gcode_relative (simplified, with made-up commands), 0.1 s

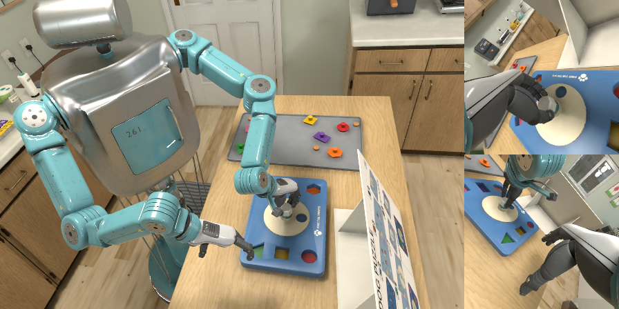R 542 -74 162, 0 0 -100, 70 71 0, 96, tips 15 -12 123, 21 106 124, 4 106 125. L 519 175 82, 0 0 -100, -1 -100 0, 32, tips 15 -22 124, 24 -69 125, 6 -69 125. Base. Camera 931 -263 883, -60 41 -68, 66 74 -14

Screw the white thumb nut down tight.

T2 G91 G1 X0.0 Y0.0 Z0.0 A0.0 B0.0 C0.0 S14.5
T2 M100 (thumb) 0.5 -3.6 -2.2
T2 M100 (index) -0.6 2.4 -1.1
T2 M100 (middle) 0.0 2.0 -1.1
